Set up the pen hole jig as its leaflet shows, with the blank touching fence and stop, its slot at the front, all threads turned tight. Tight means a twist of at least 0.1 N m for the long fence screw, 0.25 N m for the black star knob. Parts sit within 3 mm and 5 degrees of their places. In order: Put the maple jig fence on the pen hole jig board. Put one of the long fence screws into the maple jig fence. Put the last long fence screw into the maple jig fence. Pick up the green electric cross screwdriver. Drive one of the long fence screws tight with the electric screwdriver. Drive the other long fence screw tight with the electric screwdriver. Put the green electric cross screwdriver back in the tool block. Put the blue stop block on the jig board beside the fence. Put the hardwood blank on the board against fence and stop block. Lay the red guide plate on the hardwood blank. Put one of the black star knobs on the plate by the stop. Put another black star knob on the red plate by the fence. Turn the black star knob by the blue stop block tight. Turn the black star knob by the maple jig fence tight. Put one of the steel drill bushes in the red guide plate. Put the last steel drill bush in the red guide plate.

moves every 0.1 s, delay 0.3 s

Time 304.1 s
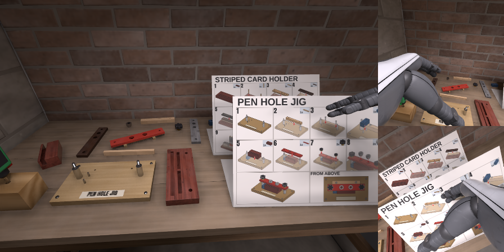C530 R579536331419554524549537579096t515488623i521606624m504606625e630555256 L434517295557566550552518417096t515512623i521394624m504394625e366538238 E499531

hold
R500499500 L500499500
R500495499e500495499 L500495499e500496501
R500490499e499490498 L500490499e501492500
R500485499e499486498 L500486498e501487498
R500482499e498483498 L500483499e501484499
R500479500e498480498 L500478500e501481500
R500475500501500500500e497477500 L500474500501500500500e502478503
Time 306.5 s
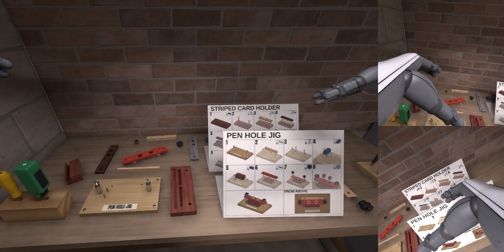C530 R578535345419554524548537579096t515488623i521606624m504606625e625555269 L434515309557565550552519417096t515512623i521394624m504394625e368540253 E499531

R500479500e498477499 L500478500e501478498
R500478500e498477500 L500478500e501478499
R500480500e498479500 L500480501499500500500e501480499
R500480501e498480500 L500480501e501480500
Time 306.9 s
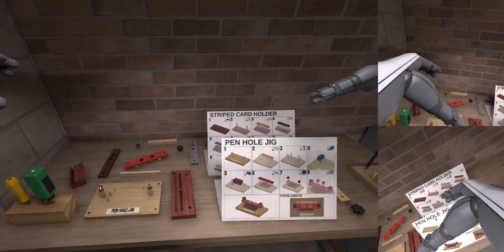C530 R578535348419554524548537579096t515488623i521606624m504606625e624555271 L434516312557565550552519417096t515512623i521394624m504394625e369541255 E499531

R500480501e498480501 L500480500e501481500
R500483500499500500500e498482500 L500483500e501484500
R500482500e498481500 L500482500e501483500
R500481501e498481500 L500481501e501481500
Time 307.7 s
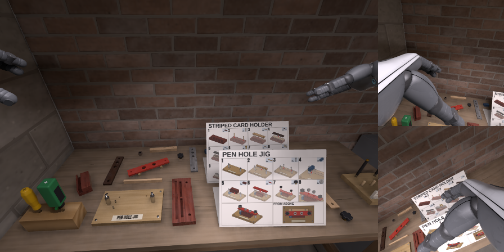C530 R578535352419554524548538579096t515488623i521606624m504606625e622554275 L434516316557566549552518416096t515512623i521394624m504394625e370540258 E499531

R500497500 Le500499501
hold
hold
hold
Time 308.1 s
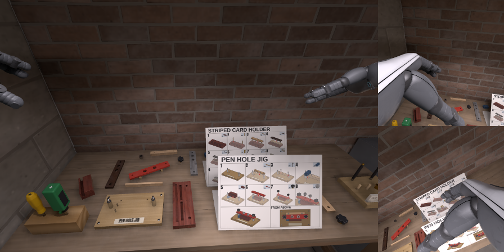C530 R578537353419554524548538579096t515488623i521606624m504606625e621557275 L434518317557566550552518416096t515512623i521394624m504394625e369542258 E499531

hold
hold
E501509
E502530
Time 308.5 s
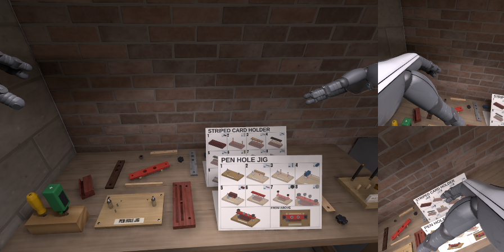C530 R578537353419554524548538579096t515488623i521606624m504606625e621557275 L434518317557566549552518416096t515512623i521394624m504394625e370543258 E499531

E504550
E505555
E504540
hold
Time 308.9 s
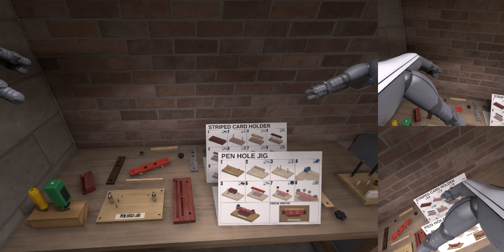C533 R579537353419554524548538579096t515488623i521606624m504606625e621556275 L434517317557566549552518416096t515512623i521394624m504394625e370542259 E499533

hold
hold
hold
hold
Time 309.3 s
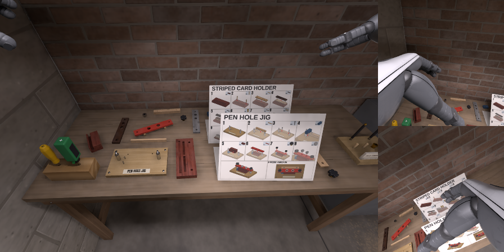C544 R581533354420554525550538578096t515488623i521606624m504606625e622553275 L436513320558566548550518416096t515512623i521394624m504394625e370538263 E500544

hold
R498507502501502498500 L499506505499499500500
R495517505503504495500 L498514511499497500500
R491531509505506492500 L498526520498496499500
R487542513507508489500 L497536527497494499500
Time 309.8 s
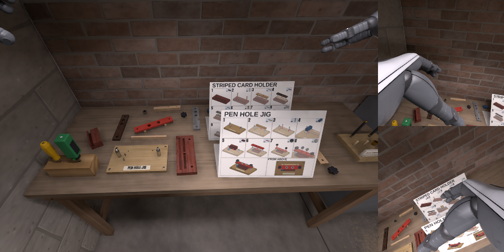C544 R581533354420554526550537578096t515488623i521606624m504606625e622553275 L436513321558566548550518416096t515512623i521394624m504394625e370538263 E500545

R485549515507509487500 L496541531496493499500
R485550515507510487500 L496542532496493499500
R485549515506510486500 L496542533497493498500
R486546514506510486500 L496542532497493498500
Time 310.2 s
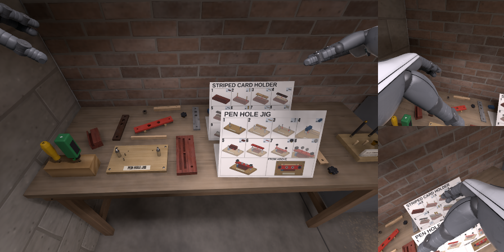C544 R577547359431562538562524575096t515488623i521606624m504606625e623558272 L434525330555567550556514419096t515512623i521394624m504394625e370542262 E500545

R488536510504508489500 L496542532497493499500
R492524507503505493500 L496542532497492499500
R497512504501503497500 L496542532497492498500
L497541532496493498500e511519512
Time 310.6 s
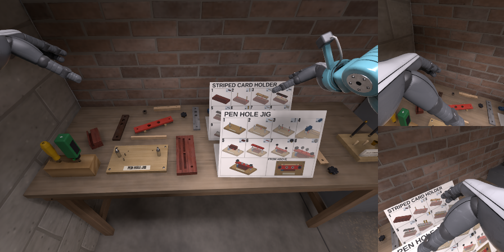C544 R572568365450569552574504567096t515488623i521606624m504606625e619567273 L433543344552569551564509424096t515512623i521394624m504394625e371550264 E500545

L496541532496493498500e512517513
L496539530497493498500e513517512
L497531523498495499500e511514509
L498519515499496500500
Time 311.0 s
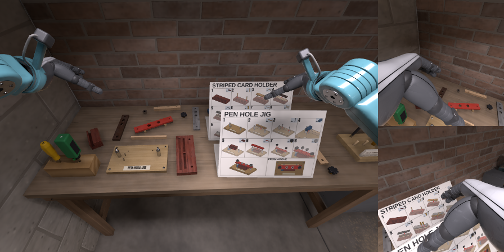C544 R571572366455571554577500564096t515488623i521606624m504606625e616571274 L431563359548570553573502431096t515512623i521394624m504394625e377560271 E500545

L499509507
L500503503
L500500501
hold
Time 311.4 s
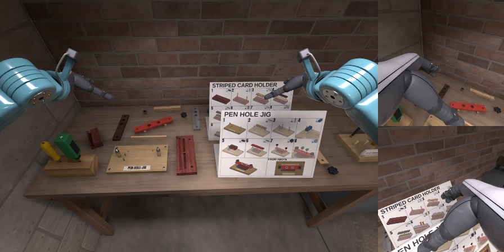C544 R571572366455571554577500564096t515488623i521606624m504606625e616571274 L430572366545571554576500436096t515512623i521394624m504394625e380564273 E500545

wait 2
B500500499
B502503491
B505509477
B509515461
B512519448
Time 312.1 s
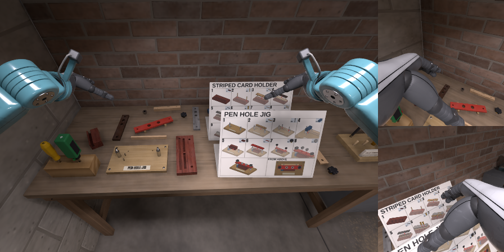C544 R571572366455571554577500564096t515488623i521606624m504606625e616571274 L430573367545571554577500436096t515512623i521394624m504394625e381565274 E500545

B515522439
B516524433
B516525432
B515524436
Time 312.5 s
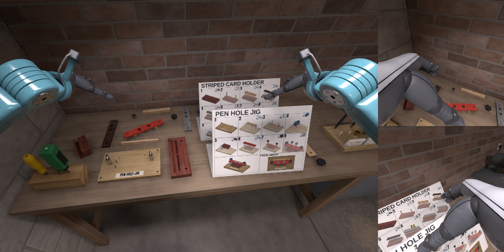C544 R571572366455571554577500564096t515488623i521606624m504606625e616571274 L430573367545571554577500436096t515512623i521394624m504394625e381565274 E500545

B513520444
B510516454
B507511468
R501500499 B503505485
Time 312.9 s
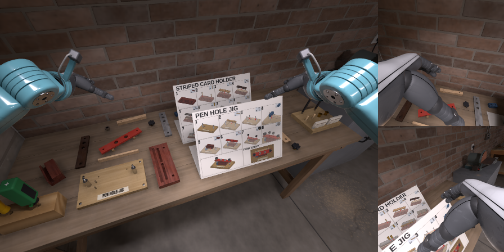C544 R571572366455571554577500564096t515488623i521606624m504606625e616571274 L430573367545571554577500436096t515512623i521394624m504394625e381565274 E500545

B501503492
R500500499 B501508483
B502515466
B503521451
